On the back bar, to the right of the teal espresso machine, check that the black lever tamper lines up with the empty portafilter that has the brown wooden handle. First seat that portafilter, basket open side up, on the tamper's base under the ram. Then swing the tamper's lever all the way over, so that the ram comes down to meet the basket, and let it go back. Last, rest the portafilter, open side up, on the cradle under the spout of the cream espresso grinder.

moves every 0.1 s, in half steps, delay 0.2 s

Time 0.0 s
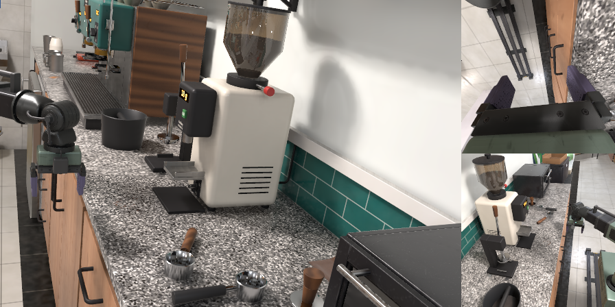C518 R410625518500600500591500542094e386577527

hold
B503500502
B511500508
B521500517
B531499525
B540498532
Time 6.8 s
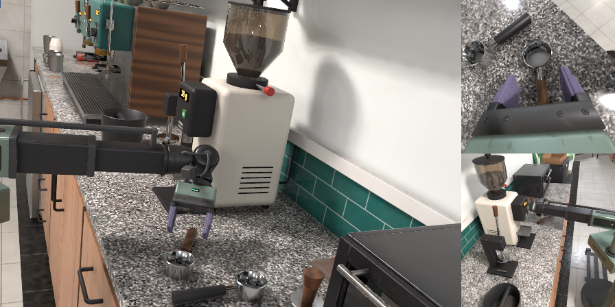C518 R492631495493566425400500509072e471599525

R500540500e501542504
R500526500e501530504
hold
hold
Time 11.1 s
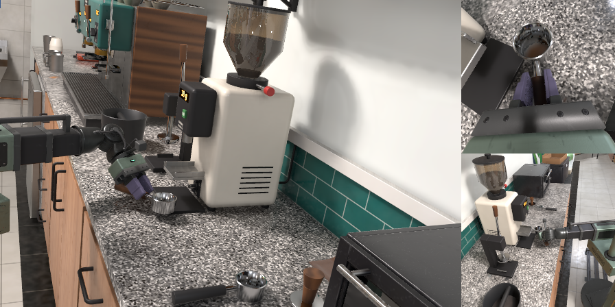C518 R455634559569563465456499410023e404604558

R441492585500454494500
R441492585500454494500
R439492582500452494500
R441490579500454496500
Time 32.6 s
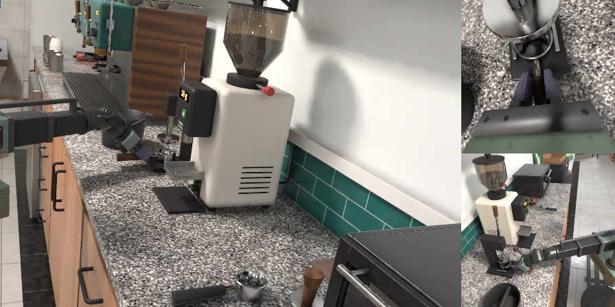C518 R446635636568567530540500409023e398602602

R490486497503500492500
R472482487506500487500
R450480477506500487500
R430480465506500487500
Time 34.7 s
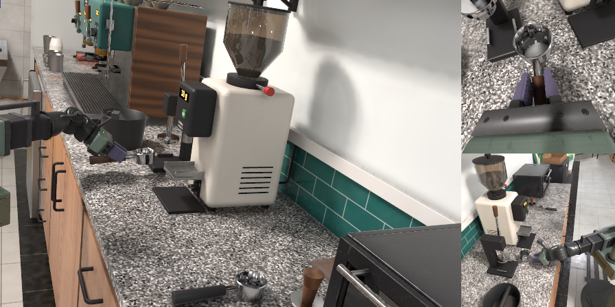C518 R431629606580555524529500404023e381602570

B553467522
B551467521
B546468520
B540472518
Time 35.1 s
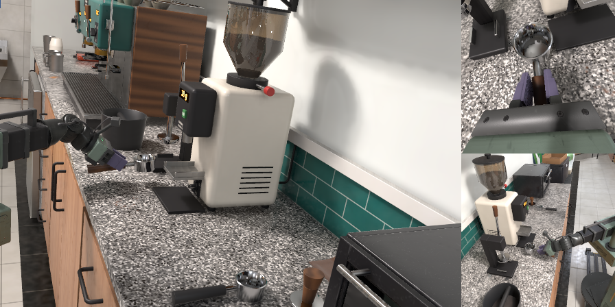C518 R435629588578555530536500407023e387602548

B533477514
B524482511
R497496499 B515488507
hold
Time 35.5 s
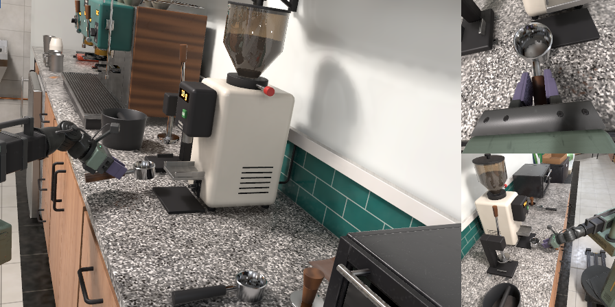C518 R437629574577555534540500409023e391602533

hold
hold
hold
hold
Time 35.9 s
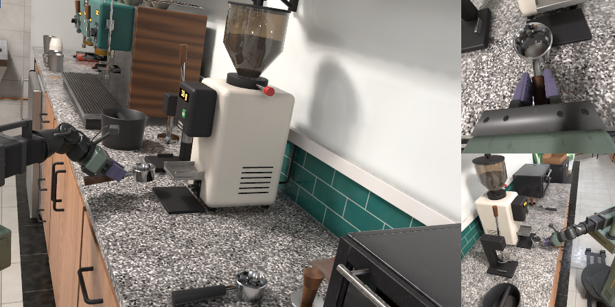C518 R437629572576555534541500409023e391602532

hold
R499494498
R499480498e500482500
R500462500e498466501
R498450501e497458499
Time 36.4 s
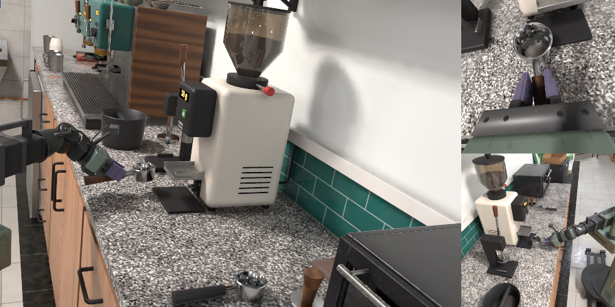C518 R437628572576555534541500409023e391601532

R498444501e495456498
R499442498e497458497
R499446498e499458498
R500458500e503458501
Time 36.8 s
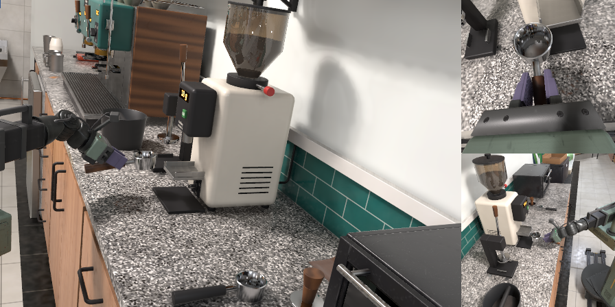C518 R437617572577553535541500409023e390591532

R500474500e503472503
hold
hold
hold
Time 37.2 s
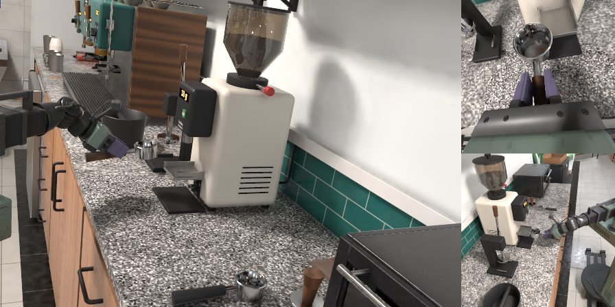C518 R437611572576555534541500409023e391585532

hold
R521498488
R544498476
R557498469
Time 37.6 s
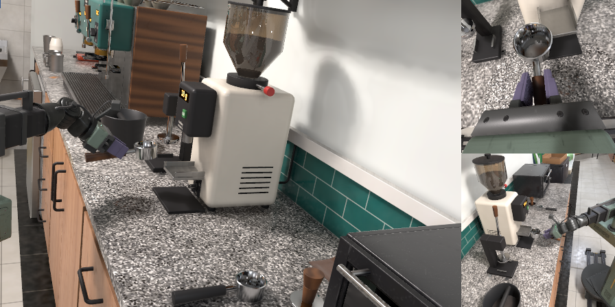C518 R439612571576555534541500409023e392585531

R557498471
R558498477500502500500
R555500487
R549502500498500501500
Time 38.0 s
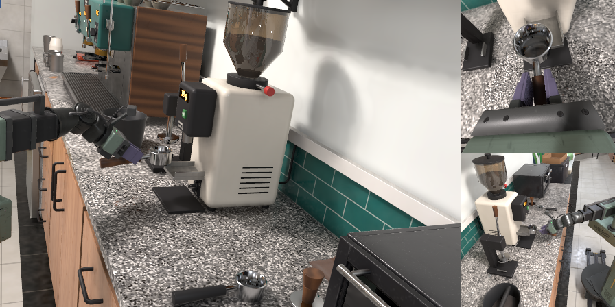C518 R452612565576556534541500409023e403585527

R545502510499500503500
R538502515499500503500
R530504512499500503500
R521506509499500503500
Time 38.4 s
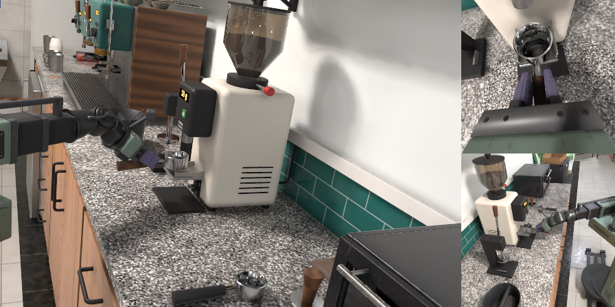C518 R463614567574559533541500409023e413585529

R513506506498502505500
R507506502498500505500
R504506500498500505537
hold
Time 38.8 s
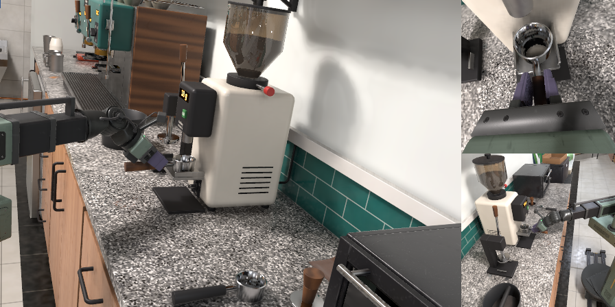C518 R466616568571563532541500409023e418585532

hold
hold
hold
hold
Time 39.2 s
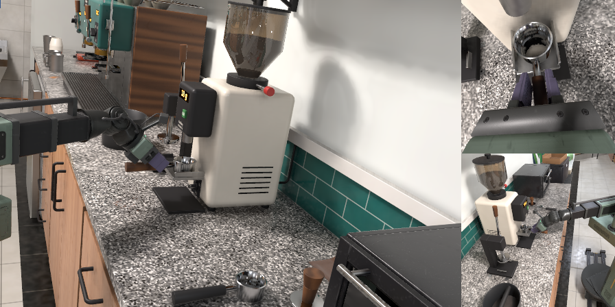C518 R466616568570564531541500409041e418585532

hold
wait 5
R499500503
hold
hold
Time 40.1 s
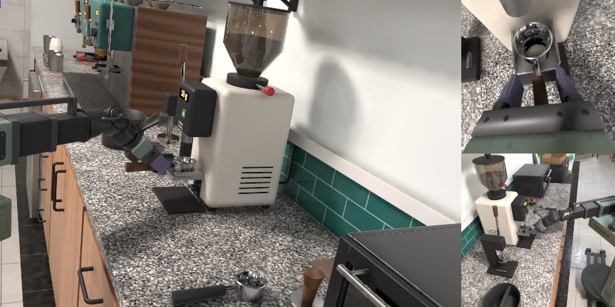C518 R466616568570564531541500409060e418585532

hold
R495490498503500492534
R487476494507500484500
R479466491510500477500
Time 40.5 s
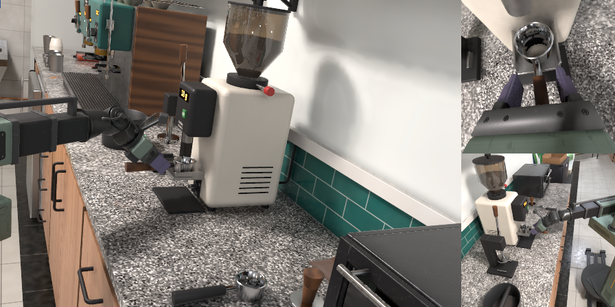C518 R466615568572562532541500409060e417585532

R473460487511500474500
R453458480511500474500
R437460471512500476500
R434466468509500479500
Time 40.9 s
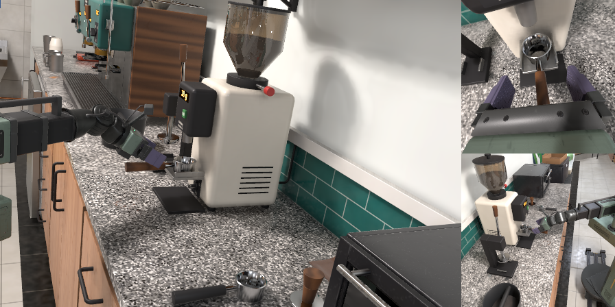C518 R459607565581546536541500409094e406585526

R439474470507500484500
R450480477506500487500
R458484480505500490500
R468488484503500492500
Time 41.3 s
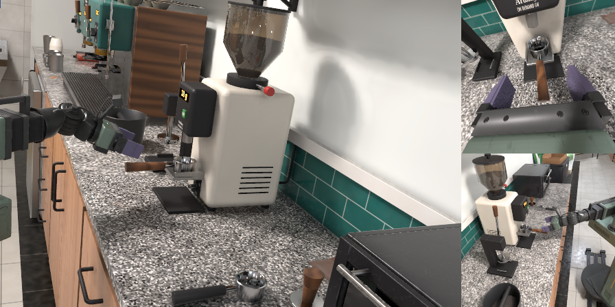C518 R445601559586533538541500409094e392585518

R477490490502500495500
R490496495
R497498499502500499500
R500500500
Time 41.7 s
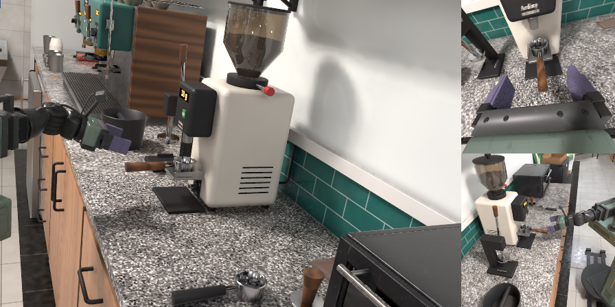C518 R440599557587529539541500409094e387585515

hold
hold
hold
hold
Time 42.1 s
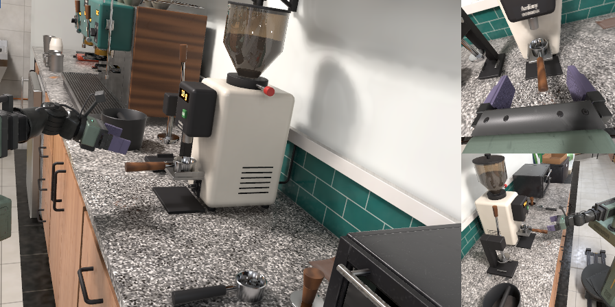C518 R440599557587529539541500409094e387585515

hold
hold
hold
hold
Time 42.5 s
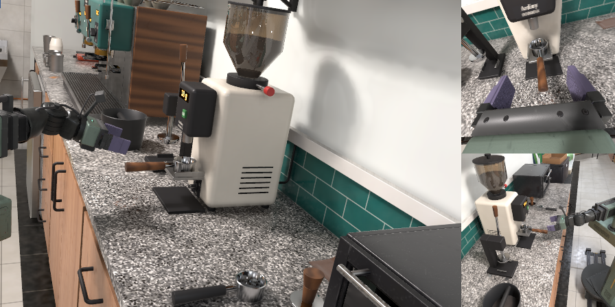C518 R440599557587529539541500409094e387585515

done
